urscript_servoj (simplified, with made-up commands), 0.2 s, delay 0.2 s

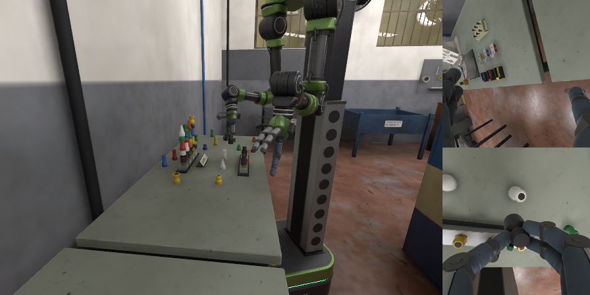R joints -17 -16 115 26 -91 111, 342 -120 155, -2 -21 -98, -3 -98 21, 13, tips 0 -14 144, 12 16 146, -12 17 146. L joints 43 -6 116 0 -105 0, 405 523 242, 52 49 -70, -51 -47 -72, 126, tips 0 75 145, 12 -74 147, -12 -74 147. Torso joints 800. Base. Camera 658 1074 462, -20 -93 -29, -98 21 0
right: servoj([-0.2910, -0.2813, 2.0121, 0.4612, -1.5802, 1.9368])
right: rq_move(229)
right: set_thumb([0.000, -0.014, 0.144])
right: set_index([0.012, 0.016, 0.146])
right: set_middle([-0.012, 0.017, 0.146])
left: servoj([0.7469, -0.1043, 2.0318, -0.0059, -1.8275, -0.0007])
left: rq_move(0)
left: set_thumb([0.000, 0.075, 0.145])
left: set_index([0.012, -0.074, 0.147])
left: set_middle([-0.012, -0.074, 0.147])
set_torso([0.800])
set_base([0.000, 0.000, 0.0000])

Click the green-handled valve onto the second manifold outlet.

right: servoj([-0.6714, -0.2361, 1.8958, 0.4487, -1.4425, 2.0524])
right: rq_move(254)
right: set_thumb([0.000, 0.008, 0.134])
right: set_index([0.012, -0.002, 0.139])
right: set_middle([-0.012, -0.003, 0.138])
set_base([0.000, 0.000, 0.0002])
